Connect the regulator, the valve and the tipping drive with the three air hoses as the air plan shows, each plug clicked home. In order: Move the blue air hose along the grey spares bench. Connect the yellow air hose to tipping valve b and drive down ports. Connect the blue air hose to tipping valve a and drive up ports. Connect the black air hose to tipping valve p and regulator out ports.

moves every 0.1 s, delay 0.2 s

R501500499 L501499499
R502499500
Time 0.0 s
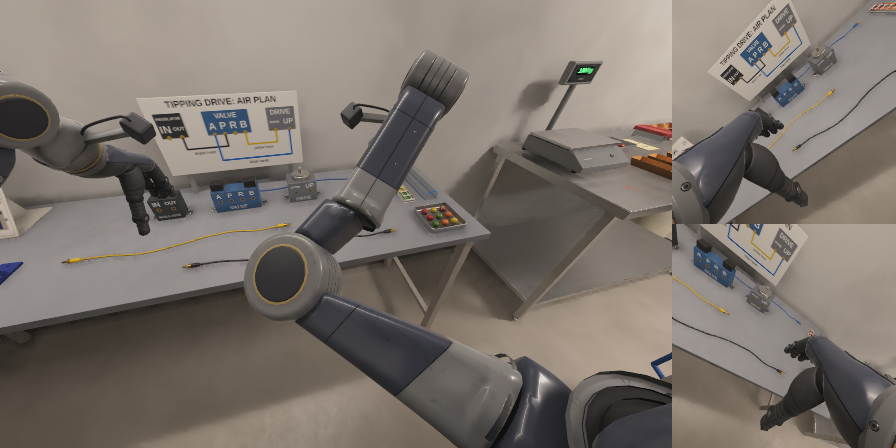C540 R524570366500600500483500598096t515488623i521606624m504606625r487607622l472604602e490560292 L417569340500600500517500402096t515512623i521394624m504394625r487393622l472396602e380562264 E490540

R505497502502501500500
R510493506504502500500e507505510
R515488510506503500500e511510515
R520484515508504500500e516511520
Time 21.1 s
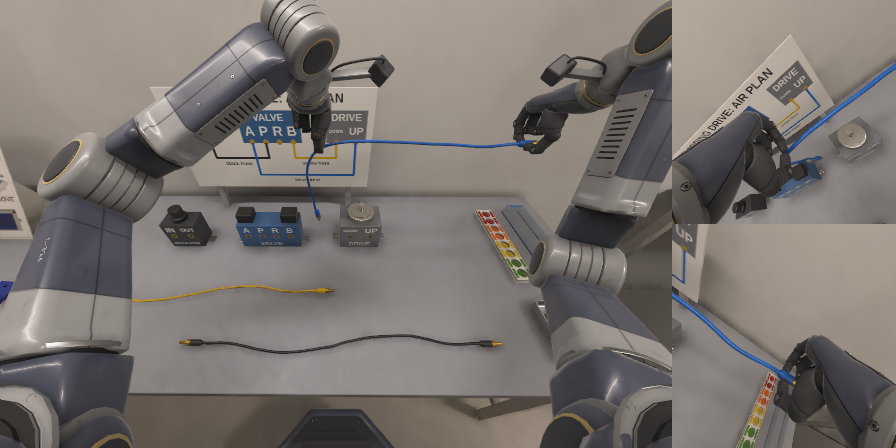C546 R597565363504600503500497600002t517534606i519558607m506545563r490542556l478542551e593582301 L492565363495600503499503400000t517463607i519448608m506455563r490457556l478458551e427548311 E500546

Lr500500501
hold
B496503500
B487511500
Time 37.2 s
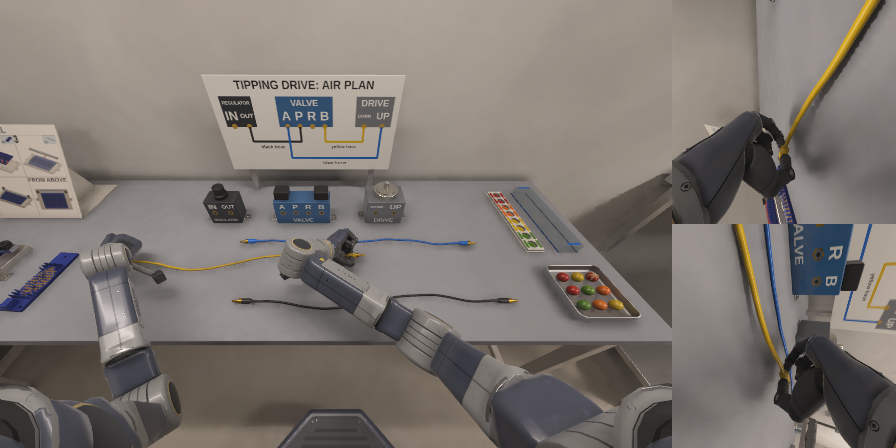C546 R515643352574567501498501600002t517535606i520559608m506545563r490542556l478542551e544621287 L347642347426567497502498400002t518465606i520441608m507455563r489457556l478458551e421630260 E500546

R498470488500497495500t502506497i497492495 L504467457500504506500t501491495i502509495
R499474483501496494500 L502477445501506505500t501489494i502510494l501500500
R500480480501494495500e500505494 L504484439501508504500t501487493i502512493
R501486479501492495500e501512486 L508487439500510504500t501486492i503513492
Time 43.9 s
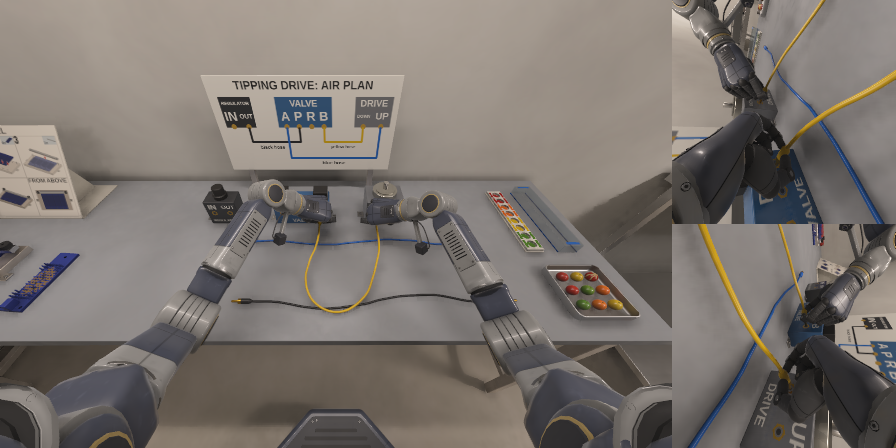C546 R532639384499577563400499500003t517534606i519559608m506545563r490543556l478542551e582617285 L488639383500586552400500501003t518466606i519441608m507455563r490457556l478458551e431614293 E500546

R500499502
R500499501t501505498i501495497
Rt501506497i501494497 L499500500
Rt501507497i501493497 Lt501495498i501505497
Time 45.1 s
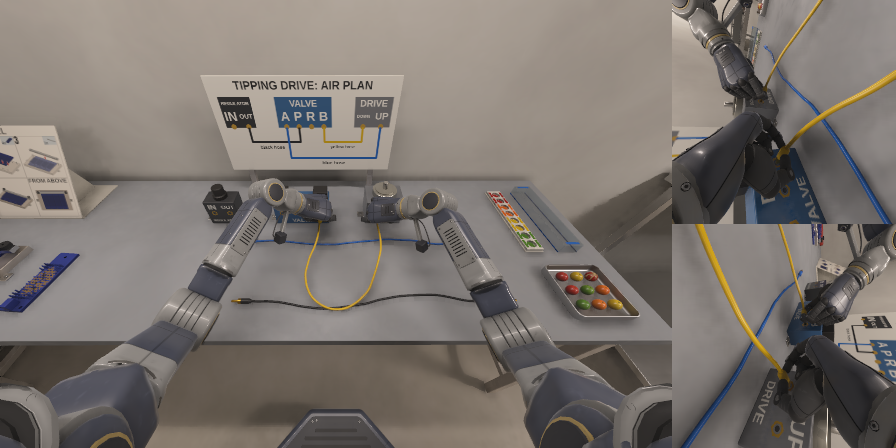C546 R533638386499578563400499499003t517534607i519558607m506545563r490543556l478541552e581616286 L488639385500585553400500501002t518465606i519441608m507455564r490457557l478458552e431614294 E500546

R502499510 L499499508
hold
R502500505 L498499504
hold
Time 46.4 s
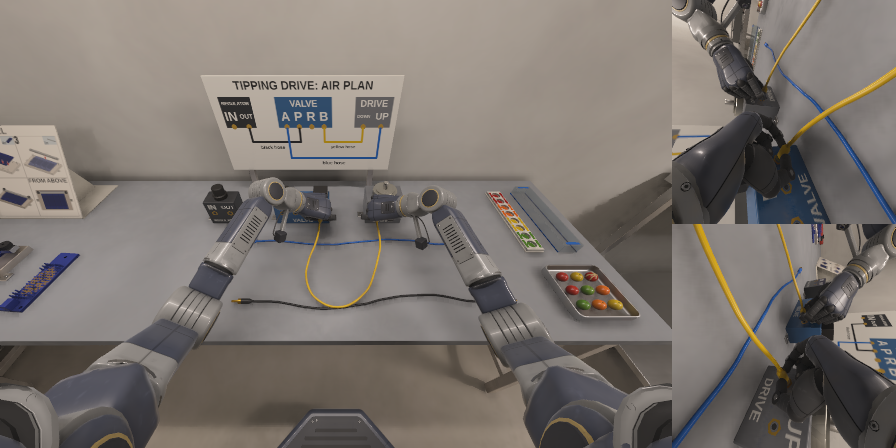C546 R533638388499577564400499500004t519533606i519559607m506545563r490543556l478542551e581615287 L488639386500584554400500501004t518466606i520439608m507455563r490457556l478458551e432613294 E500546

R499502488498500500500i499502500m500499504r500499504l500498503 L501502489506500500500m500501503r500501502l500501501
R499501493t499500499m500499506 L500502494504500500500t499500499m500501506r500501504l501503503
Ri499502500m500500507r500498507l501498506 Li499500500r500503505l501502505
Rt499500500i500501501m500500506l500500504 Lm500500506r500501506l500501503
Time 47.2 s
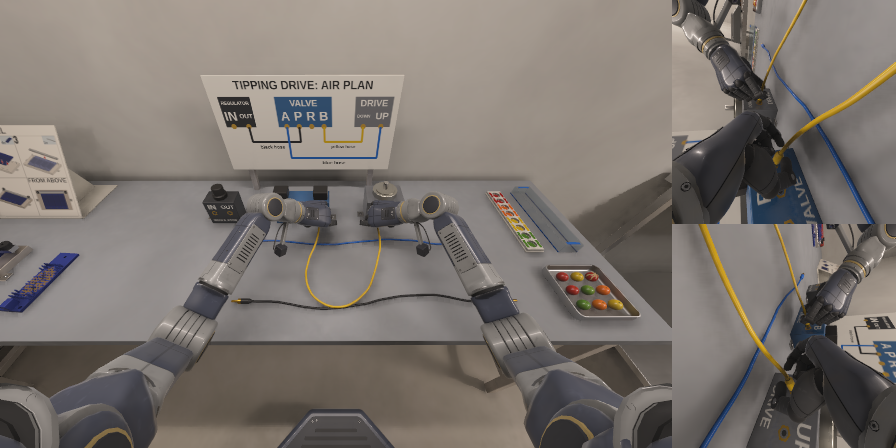C546 R533640382499579561400499500008t518530607i518564608m506544572r490541564l478540557e582617283 L488640382500579561400500500008t518469606i518437608m507456571r490460563l478461556e430619287 E500546

Ri501494500 Li500505500
Ri501495500 Lt500499500i500505500
Rt500502500i501495500 Lt500498500i501505500
Ri501495499 Lt500497500i500501500
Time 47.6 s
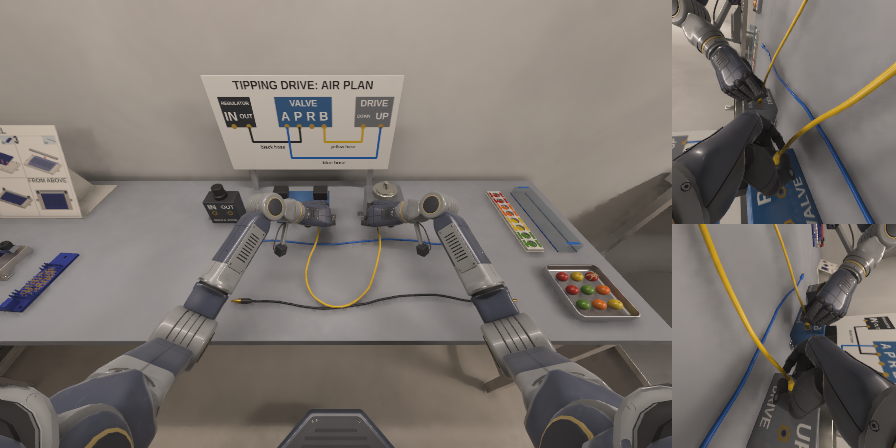C546 R533640382499579561400499500000t518535607i519557608m507544574r490540566l479539560e582617284 L488640382500579561400500500000t518465606i519444608m507456574r490460566l478461559e430619287 E500546

Rt500503500i501494499 Lt500496500
Rt499504499i500494498
Rt500505497i500495497l500500499 Lt500495499i500500499
Rt502516490i503485489m500500497r500500498l500500498
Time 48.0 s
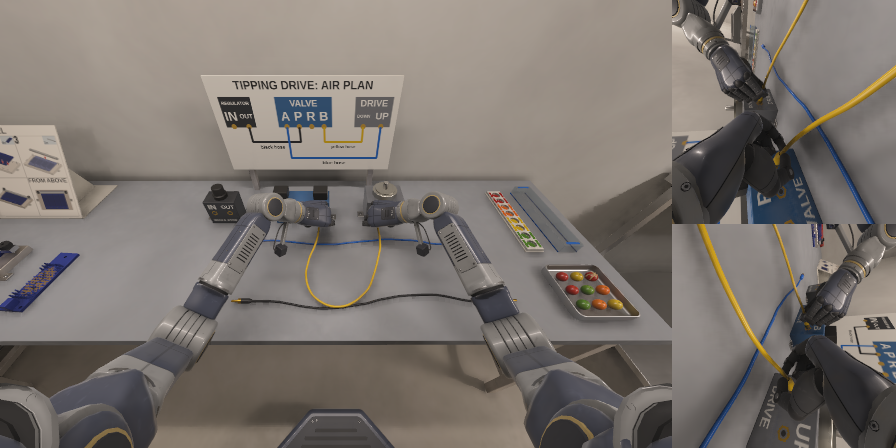C546 R533640382499579561400499500000t518536607i520554609m506544574r490540566l479539560e582617284 L488640382500579561400500500000t518463607i519445609m507456574r490460566l478461559e430619287 E500546

Rt503524483i505478482r500500497l501500497 Lt500497498i501505498
Rt503527480i506476479m500500497 L500499499t501491494i502512494m500500497r500500497l501500498
Rt503526481i506476480m500500497r500500497l501501497 Lt502488493i503514492
Rt503525482m500500497r500500497 Lt502488493m500500497r500500497l501500497
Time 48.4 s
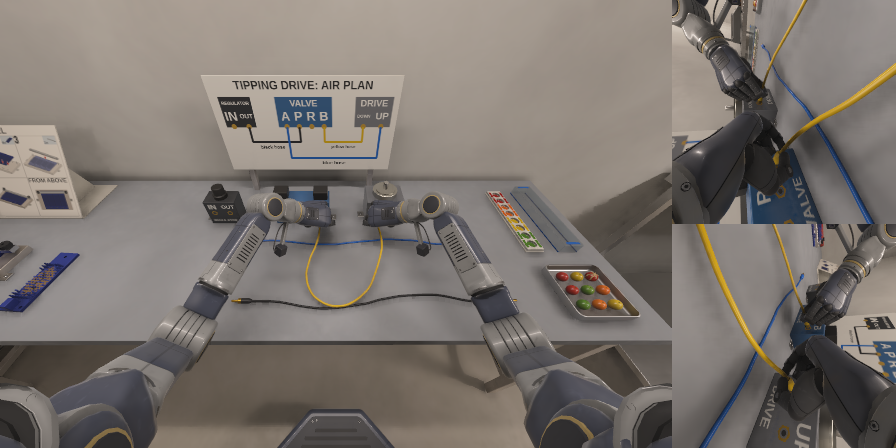C546 R533640382499579561400499500000t518537606i519553608m507544572r490540564l479539558e582617284 L488640382500579561400500500000t517461607i518443609m507456574r490460566l478461559e430619287 E500546

R499499499i505477482m500500497l500500498 L500499500m500500497r500500497l501500497
R499499501m500500497r500500497l500500498 L500499501m500500497r500500497
R499499503m500500497l500500498 L499499503m500500497r500500497l500500498
R500499506t503523484i505478483m500500497r500501497l500501498e502493507 L499498507t502485491i503515491m500500497r500500497l500500498
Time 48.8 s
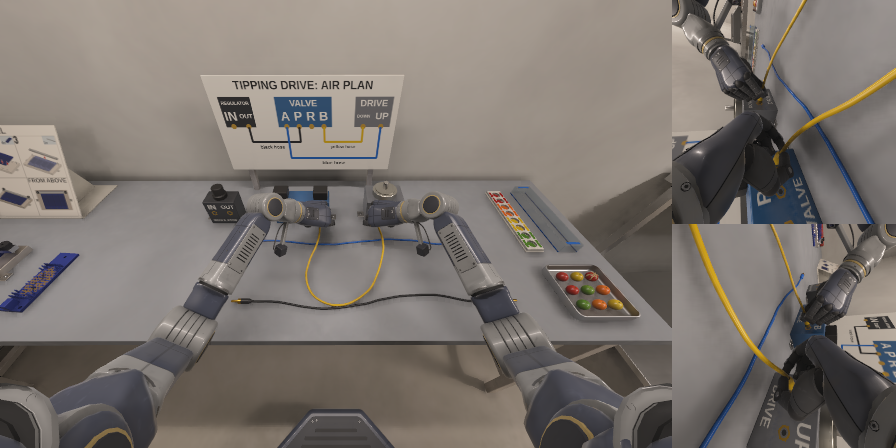C546 R533640382499579561400499500000t518538605i519553607m507544569r490540561l479540555e582617284 L488640382500579561400500500000t518462606i519445608m507456570r490460563l479461556e430619287 E500546

R500498509t503524484m500500497r500501497l500501498 L498498510t502483489i504517489m500500497l500500498
R501498512t503524484i505477483m500500497l500501498 L498498513t502481488i504519487m500500497r500499497l500499498
R501498514m500501498r500501498 L498498515t503479487i505521486m500500497l500499498
R502498516l500501499 L497498516t503477485i505522484
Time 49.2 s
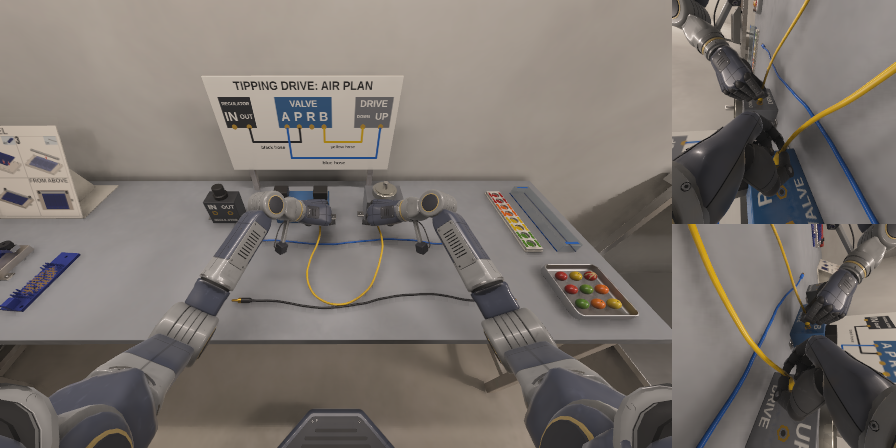C546 R532640385499579561400499499000t519538604i519553606m507544565r490541558l479540553e582616287 L488640384500579561400500500000t518461605i519445607m507456566r490460559l479461554e430618290 E500546

R503498517r500501499 L496498516i505523484m500499498r500499499l500499499
R503498517i505478485r499502499 L497498514t503477485
R502499516t502524487i505478486 L497498514l500499499
R502499514 L496498514i505522485r499499499
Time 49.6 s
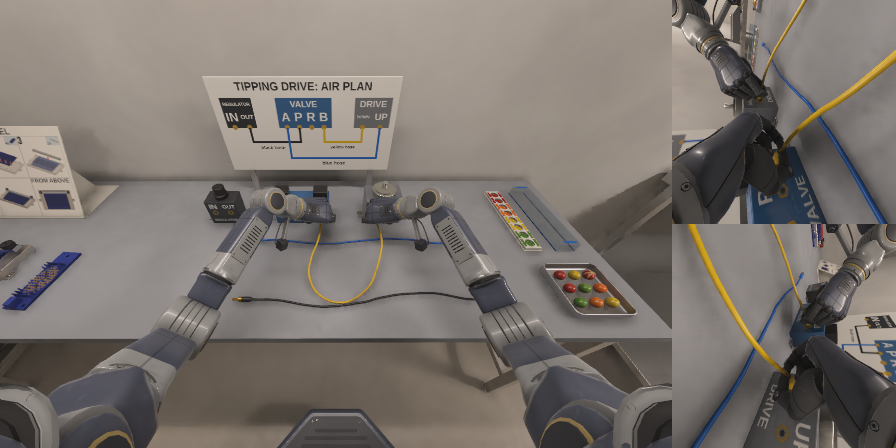C546 R532640387499580560400499499000t519538603i520552605m507545563r490542556l478542551e581614290 L488640387500579561400500501000t518461604i519445606m507456563r490459557l478460552e431616293 E500546

L496499514
R502500515 L496499515r499499499
L497499515i505522486
L497499515t503477487
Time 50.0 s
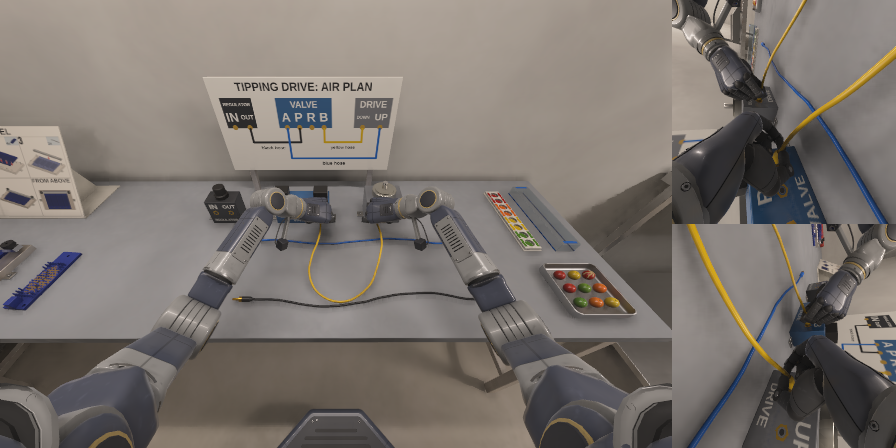C546 R532640388499579561400499499000t519538603i520552604m507545563r490543556l478542551e581614291 L488640388500579561400500501000t519460603i519445605m507455563r490458556l478459551e431616294 E500546

hold
hold
R501499509 L497498509r500499500
R501498503 L497497503
R501498498 L498497498
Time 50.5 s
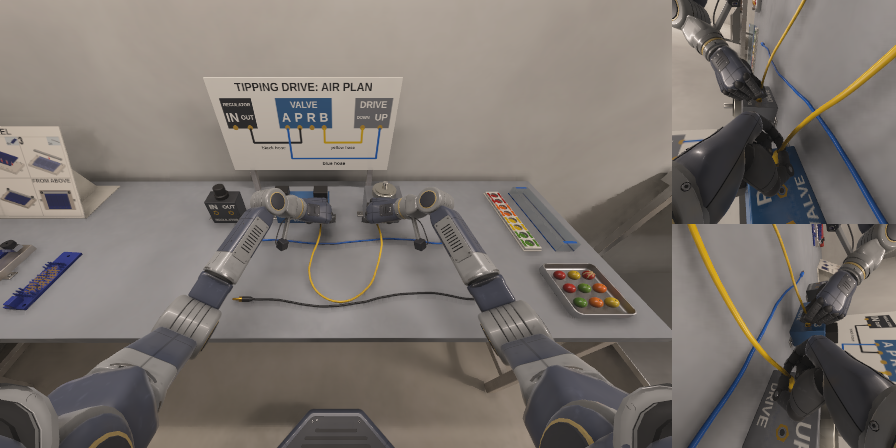C546 R532641389499579561400499499000t520538603i520552604m507545563r490543556l478542551e581614291 L488641388500579561400500501000t519460603i519445605m507455563r489457556l478458551e431616294 E500546

R501498494t502524486 L498497494t503477486
R501498495i505477484 L498497494i505523485
R500498496i505478484 L498498496
Rt502518490i504484490m500500502r500499502l500499501 Lt502484490i503516490m500501503r500501502l500501501
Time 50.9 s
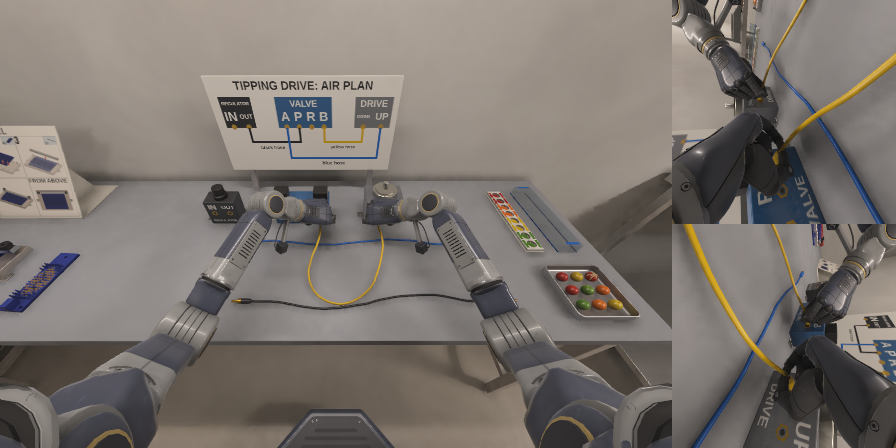C546 R532640384499579562400499500000t519538605i519553606m507545563r490543556l478542551e582616285 L488640384500579562400500500000t518461604i519445606m507455563r490457556l478458551e430618289 E500546

R500499496t500504497i501499497m500499506r501497506l501499503 L499499496t501498498i501502497m500502507r500501503l501502505
R500498494t499493501i499510500m499499509r500498509l501497506 L499498493t500509501i499492500m499501507r500502508l501503506
R499497491t499497501i499507501m499499508r500498507l501498507 L499497490t500506501i499495500m499500506r500502507l501501507
R499492489t499489503i498512501m500500506 L500493488t499512502i498490501m500500506
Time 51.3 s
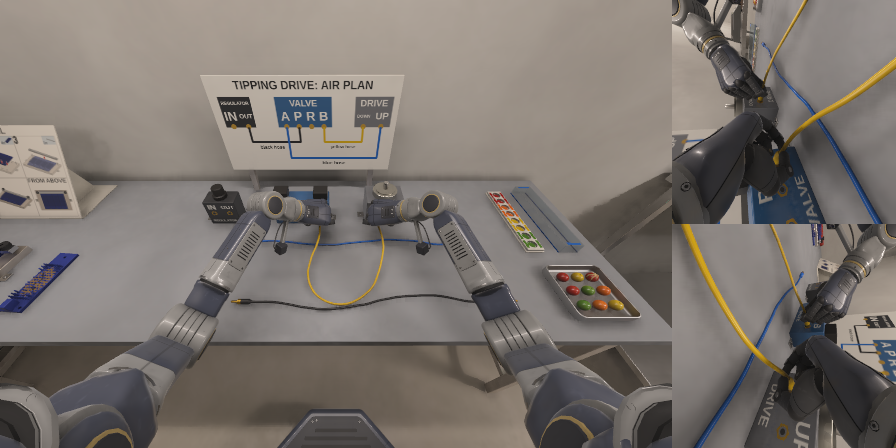C546 R533640383499579561400499500000t518537606i519553607m507545565r490542558l478541552e582616284 L488639383500579562400500500000t518461605i519444607m507456566r490458558l478460552e430618288 E500546

R500487490t500495501i499506501m500500502r500500502 L500488490t500506501i499495501m500501504r500501503
R500481493t500493501i499506500m500500502l500500501 L500481493t499506500i499494500m500500502l500500501
R500475495t500497499m500500501r500500501 L500475495m500500501
R500474497 L500474497
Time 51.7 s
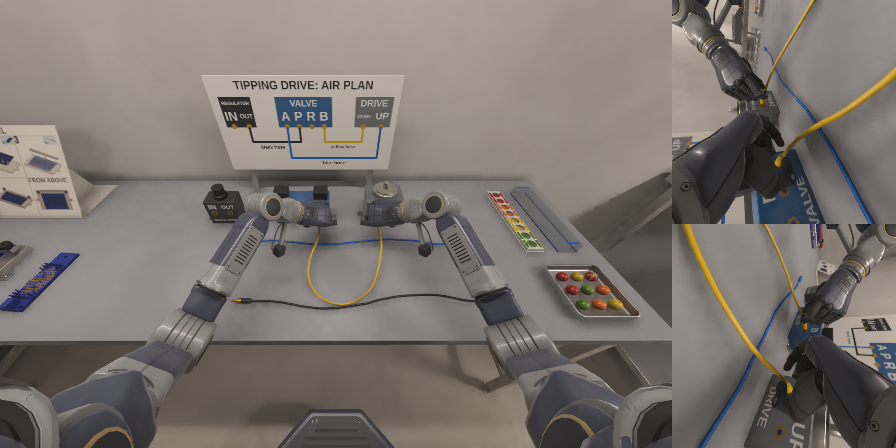C546 R533637380499579561400499500010t517529607i518565608m506544574r490540565l479539559e583617283 L488637380500579562400500500011t518471607i518435608m506457574r490460565l479461559e429620287 E500546

R500478498 L500478497
R500486498 L501486498
hold
L500499499
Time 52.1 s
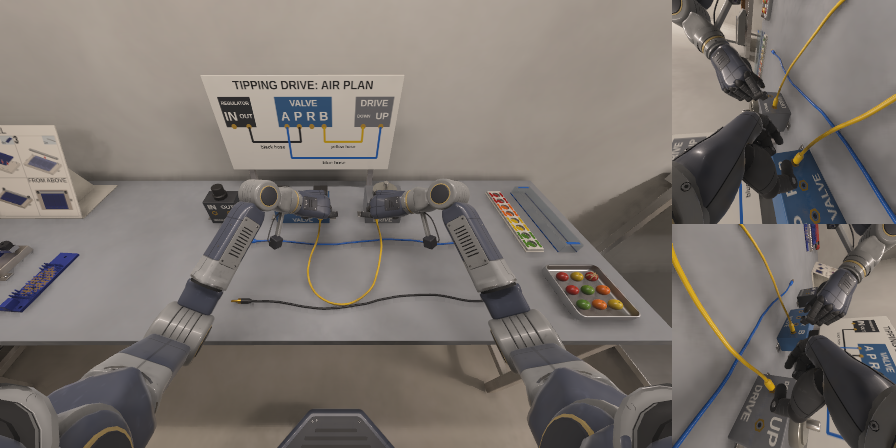C546 R533627378499579561400499500014t517526606i517568608m506544574r490540566l478539559e585615285 L488627378500579562400500500014t517474606i517432607m506457574r490460566l478461559e428617289 E500546

hold
L499499499
R505499498500504499500 L495498498501496500500
R511498497501508499500 L490497497501492500500
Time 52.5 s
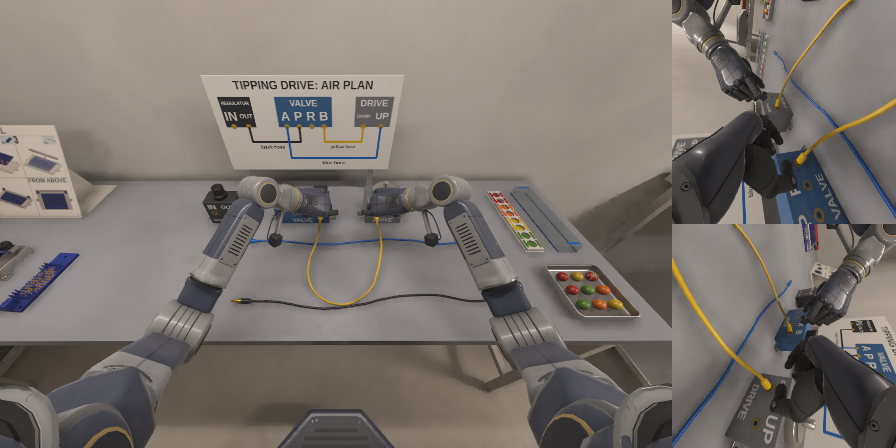C546 R533626378499579561400499500014t517526606i517568608m506544574r490540566l478539559e585614285 L488626378500579561400500500014t517474606i517432607m506457574r490460566l478461559e428616289 E500546

R517496496501512499500e506503491 L486497496501487501500
R522495496501516499500 L482496495501483502500
R527496495501519498500 L479496495501480502500
R531497495501522498500 L476496495501478502500
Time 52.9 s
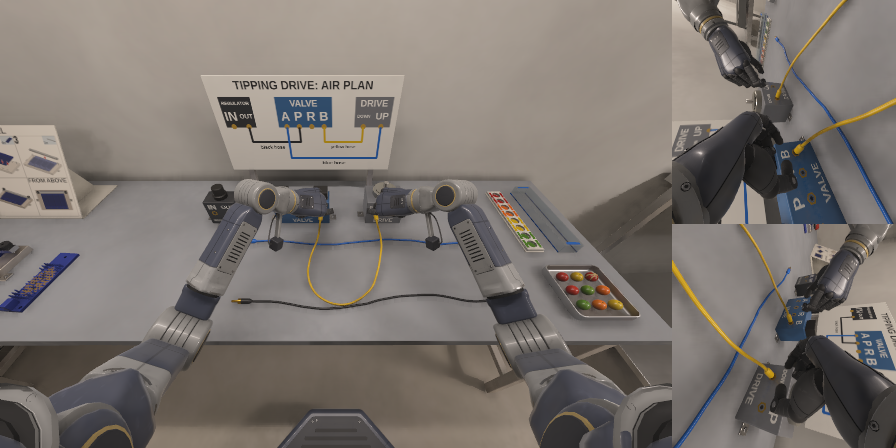C546 R539625378509579561401501514014t517526606i517568608m506544574r490540566l478539559e586616282 L483625377490578562401499485014t517474606i517432607m506457574r490460566l478461559e428619287 E500546

R532497495502523498500 L475497495502477502500
R533498495502523498500 L474498495502477502500e501505493
R533500495501523498500 L474500495501477502500
R533501496501524497500 L474501495501477502500
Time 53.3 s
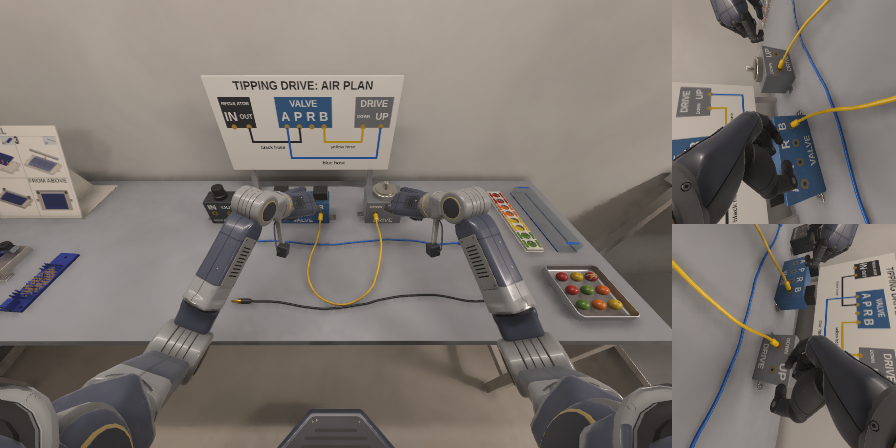C546 R553624376530577556411502545014t517526606i517568608m506544574r490540566l478539559e587619277 L471624376468576556411497454014t517474606i517432607m506457574r490460566l478461559e428622283 E500546

R533503496501524497500 L475504495501477502500
R534505495502523498500 L474505496502477502500
R534507495502523498500 L474506496502477503500
R534509496501523497500 L474509495501477503500
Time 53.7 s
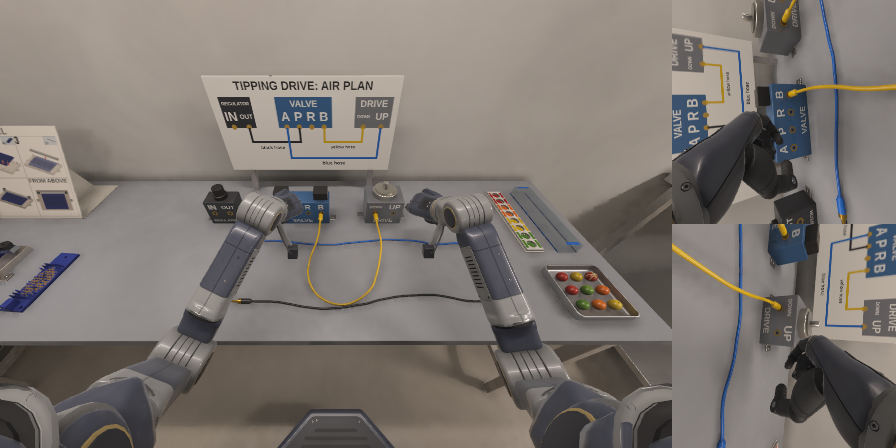C546 R569625374551575543432504573014t517526606i517568608m506544574r490540566l478539559e585623273 L459625373449575543433496426014t517474606i517432607m506457574r490460566l478461559e430624280 E500546

R534511496501523497500 L474511495501477502500
R534513496501523498500e497502499 L474513496501477502500
R534515496501523498500e498501500 L474515496502478502500
R532516496502522497500e498501502 L475517495502479502500
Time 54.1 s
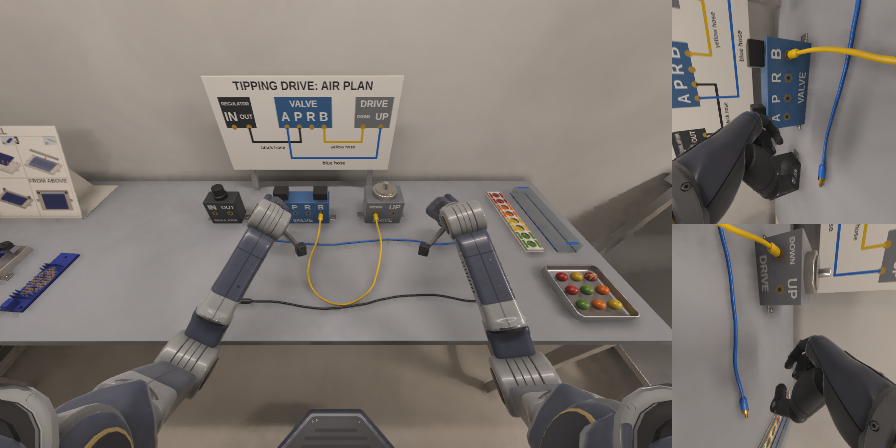C546 R585630371565573524462504592014t517526606i517568608m506544574r490540566l478539559e583625271 L447629371435572524462497408014t517474606i517432607m506457574r490460566l478461559e432626279 E500546

R527516496501518498500 L478516495501482502500
R522514497501514498500 L482514497501485502500
R516509498501510499500 L486510498501489501500
R510507498501507499500 L490507498500493501500
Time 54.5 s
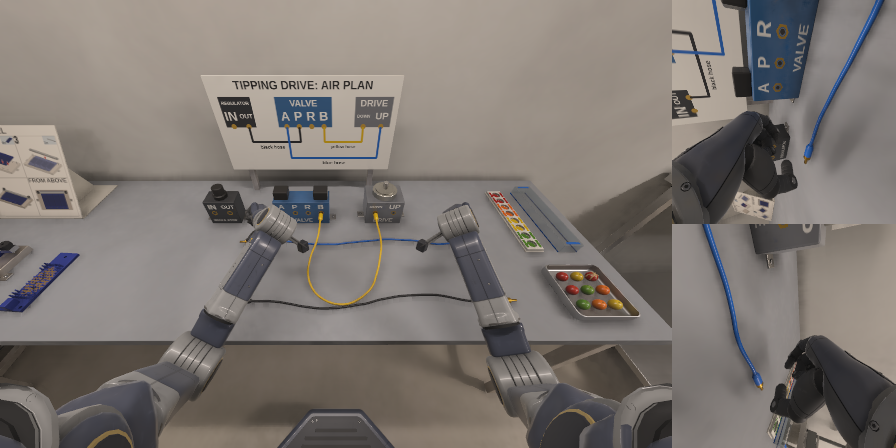C546 R598636369571571504491503600014t517526606i517568608m506544574r490540566l478539559e582626271 L437636369429570505491498400014t517474606i517432607m506457574r490460566l478461559e434627278 E500546

R505503498 L495503498500496501500
hold
hold
hold
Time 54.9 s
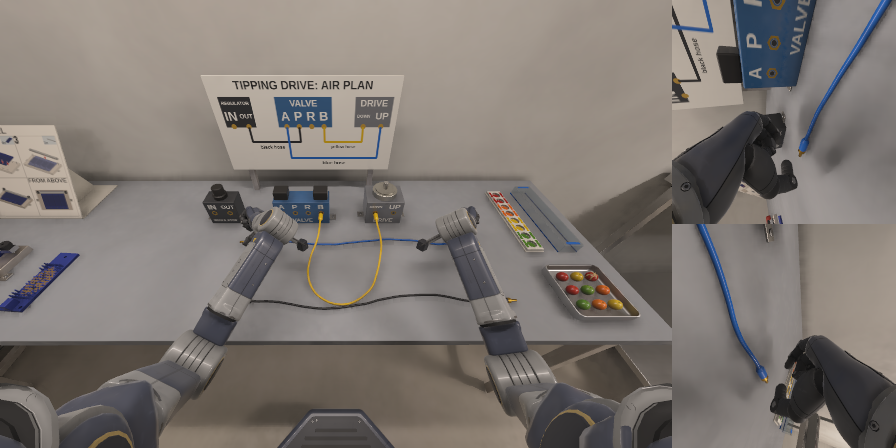C546 R602639369572570499500502600014t517526606i517568608m506544574r490540566l478539559e581626271 L433639368428569498501498400014t517474606i517432607m506457574r490460566l478461559e434626279 E500546

hold
hold
hold
R499498499
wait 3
R500509499 L497509501500498499500
